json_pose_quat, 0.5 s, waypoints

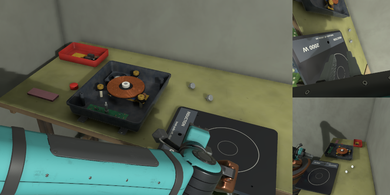R 639 -72 119, 72 56 -41, 47 3 88, 26. Base. Camera 175 -365 639, 57 56 -59, 71 -70 1
{"arm": {"position": [0.639, -0.072, 0.119], "rotation": [0.172, 0.466, 0.697, 0.517], "gripper": 0.026}, "base": [0.000, 0.000, 0.000]}

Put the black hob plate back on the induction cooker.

{"arm": {"position": [0.610, -0.161, 0.056], "rotation": [0.412, 0.376, 0.552, 0.620]}}
